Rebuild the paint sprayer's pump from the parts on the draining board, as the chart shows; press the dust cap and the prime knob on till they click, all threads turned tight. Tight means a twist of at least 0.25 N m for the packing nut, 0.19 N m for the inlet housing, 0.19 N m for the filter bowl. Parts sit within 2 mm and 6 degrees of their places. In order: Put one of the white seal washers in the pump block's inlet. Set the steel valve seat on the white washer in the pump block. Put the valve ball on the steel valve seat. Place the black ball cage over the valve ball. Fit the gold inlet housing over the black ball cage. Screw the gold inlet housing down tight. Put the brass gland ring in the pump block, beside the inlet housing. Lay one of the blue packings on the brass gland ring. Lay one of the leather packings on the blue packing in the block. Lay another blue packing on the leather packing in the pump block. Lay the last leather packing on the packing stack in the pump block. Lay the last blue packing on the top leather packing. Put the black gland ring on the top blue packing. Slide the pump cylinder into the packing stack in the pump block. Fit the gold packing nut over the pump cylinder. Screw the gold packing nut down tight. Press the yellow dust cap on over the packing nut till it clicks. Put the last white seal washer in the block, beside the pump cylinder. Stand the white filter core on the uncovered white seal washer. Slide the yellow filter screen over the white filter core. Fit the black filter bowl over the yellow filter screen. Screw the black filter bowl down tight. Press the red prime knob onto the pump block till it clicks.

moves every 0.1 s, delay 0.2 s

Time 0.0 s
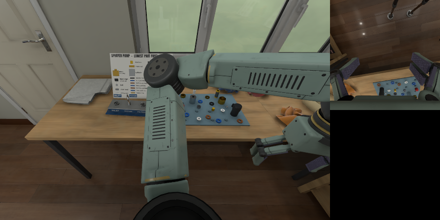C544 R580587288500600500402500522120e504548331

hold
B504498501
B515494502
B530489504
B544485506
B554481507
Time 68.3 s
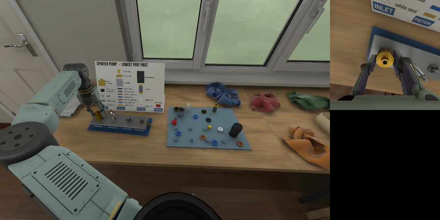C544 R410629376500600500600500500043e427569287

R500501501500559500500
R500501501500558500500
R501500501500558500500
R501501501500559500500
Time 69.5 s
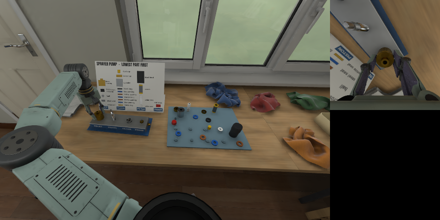C544 R410629376500600500420500440043e427572287

R500500500500514500500
hold
hold
R500500500500500500511
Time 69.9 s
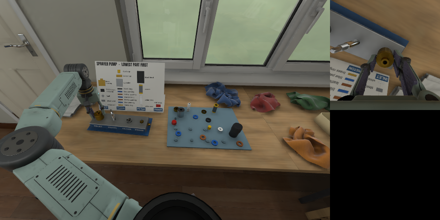C544 R410629376500600500405500469043e427572287

hold
hold
hold
R500500500500496500500
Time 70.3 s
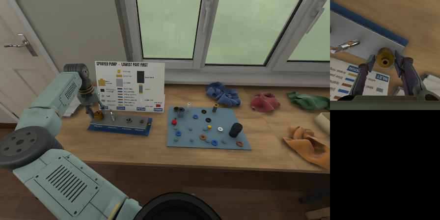C544 R410629376500600500405500469054e427572287

R500500500500477500500
R500500500500456500500
R500500500500443500500
R500500500500441499500
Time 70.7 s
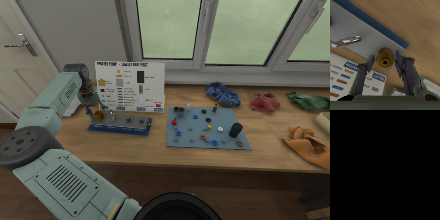C544 R410629376500600500419500441054e427572287

R500500500500442499500
R500500500500441500500
R500500500500442500500
R500500500500441500500
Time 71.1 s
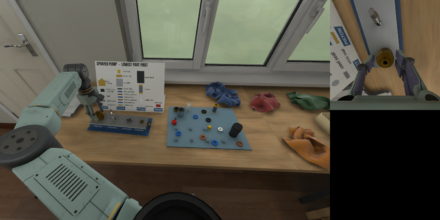C544 R410629376500600500489500401054e427571287

R500500499500442500500
R501500500500442500500
R500500500500441500500
R500500500500442500500e500500501
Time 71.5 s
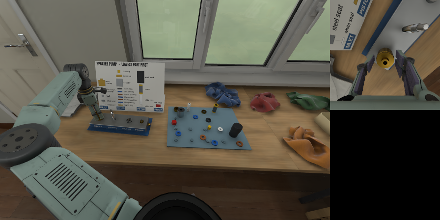C544 R410629376500600500567500425054e427570287

R500500500500441500500
R500500500500442500500
R499500500500441500500
R500500500500442500500
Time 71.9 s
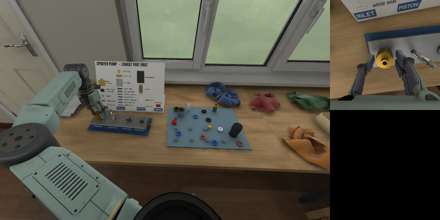C544 R410629376500600500600500499054e428569287

R500500500500441500500
R501500500500441500500
R500500500500441500500
R500500500500441500500
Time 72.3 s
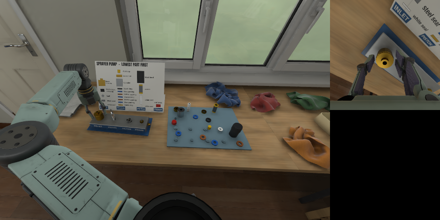C544 R410629376500600500568500573054e428567287

R500499500500441500500
R500500500500442500500
R500500500500443500500
R500500500500443500500
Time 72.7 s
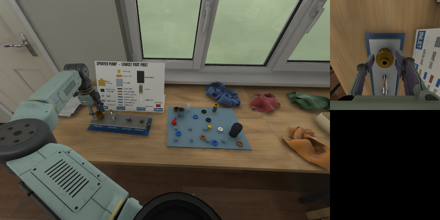C544 R410629376500600500491500600054e428565287

R500500500500442500500
R500500500500442500500
R500500500500442500500
R500500500500445500500
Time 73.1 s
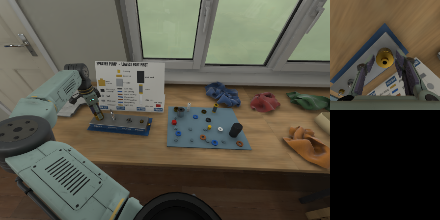C544 R410629376500600500421500561054e429563288

R500500500500464500500e500500499
R500500500500487500500
hold
R500500500500500500478
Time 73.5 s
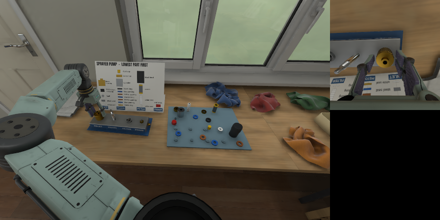C544 R410630376500600500401500514054e429563288

hold
hold
hold
hold
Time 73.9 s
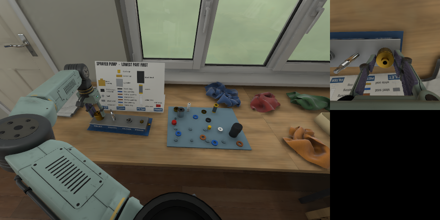C544 R410630376500600500401500513044e429563288

hold
R500500500500504500500
R500500500500523500500
R500500500500544500500
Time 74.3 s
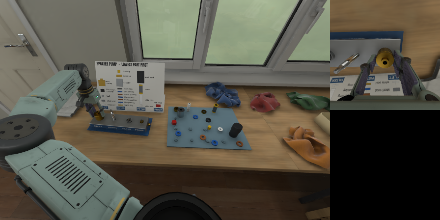C544 R410630376500600500401500515044e429563288

R500500500500556500500
R500500500500557500500
R500500500500559500500
R500500500500559500500
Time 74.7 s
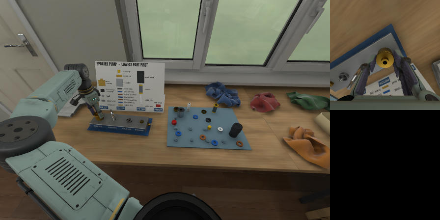C544 R410630376500600500434500575043e429565288

R499500500500560500500
R499500500500559500500
R499500500500557500500
R499500501500558500500
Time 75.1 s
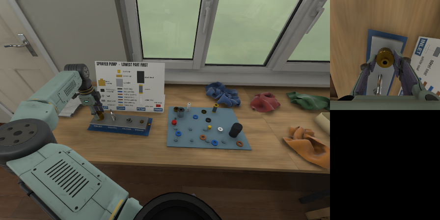C544 R410630376500600500512500599043e428566287

R499500501500558500500
R500500501500559500500
R500500501500559500500
R500500501500558500500
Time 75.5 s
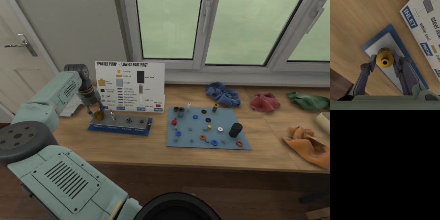C544 R410630376500600500582500557043e428568287

R500500501500559500500
R500500501500557500500
R500500501500557500500
R500500501500559500500
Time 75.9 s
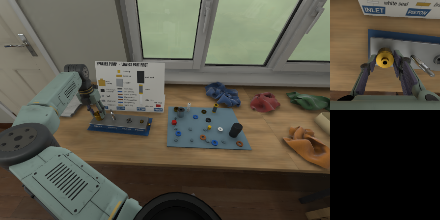C544 R410630376500600500598500479043e427569287

R500500501500559500500
R500500501500559500500
R501500501500558500500
R501500501500559500500
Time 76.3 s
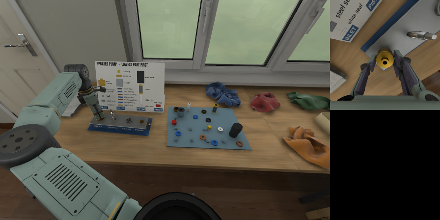C544 R410630376500600500550500414043e427571287

R501500501500558500500
R501500501500559500500
R501500500500559500500
R501500500500558500500
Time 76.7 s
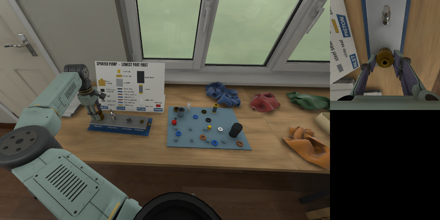C544 R410630376500600500480500402043e427571287

R501500500500558500500
R501500500500554500500
R500500500500536500500
hold
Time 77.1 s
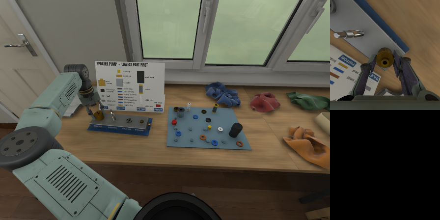C544 R410630376500600500410500456043e427572287

hold
hold
R500500500500500500511
hold
hold
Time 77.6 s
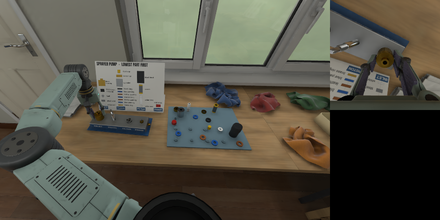C544 R410630376500600500405500468043e427573287

hold
hold
hold
R500500500500488500500
